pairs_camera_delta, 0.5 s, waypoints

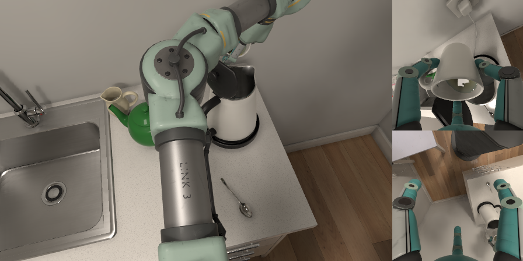R 369 71 304, 7 53 85, -84 -43 33, 142, tips 0 -82 147, 71 41 147, -71 41 147. L 91 -221 722, -30 15 94, 93 -15 32, 72, tips 0 44 146, 39 -22 146, -36 -22 146. Camera 790, -7 -52 -85

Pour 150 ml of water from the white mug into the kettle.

R: position x=+0 y=+1 z=+0 | L: position x=+1 y=+12 z=+10 rotation rx=+17.5 ry=-7.1 rz=+3.1 grip=-14 thumb thumb_x=+0 thumb_y=-25 thumb_z=-7 index index_x=-34 index_y=+18 index_z=-13 middle middle_x=+32 middle_y=+15 middle_z=-13
